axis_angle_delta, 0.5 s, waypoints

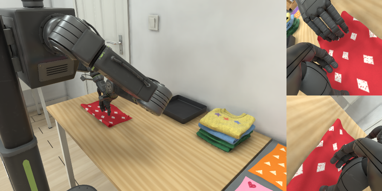R 302 34 799, 2 1 -100, 5 100 1, 42, tips 12 12 104, 18 67 105, 3 67 105, -10 67 102, -23 69 92. L 364 147 799, 0 -2 -100, -1 100 -2, 43, tips 12 -12 105, 18 -67 105, 3 -67 105, -11 -67 102, -23 -69 91. Base. Camera -179 -772 1311, 62 67 -42, 73 -68 -1

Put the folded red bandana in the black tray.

right position: -1.8 5.0 -0.4; rotation: 0.39 -0.73 0.55 1.4; gripper: 5.1; thumb: 0.0 -0.5 0.0; index: 0.0 0.5 0.0; middle: 0.0 0.5 0.0; ring: 0.0 0.5 0.0; little: 0.0 0.5 -0.1
left position: 1.5 -4.8 -0.4; rotation: -0.28 -0.05 -0.96 2.5; gripper: 5.2; thumb: 0.0 0.4 0.0; index: 0.0 -0.5 0.0; middle: 0.0 -0.5 0.0; ring: 0.0 -0.5 0.0; little: 0.0 -0.4 0.0
base: 0.0 0.0 0.0
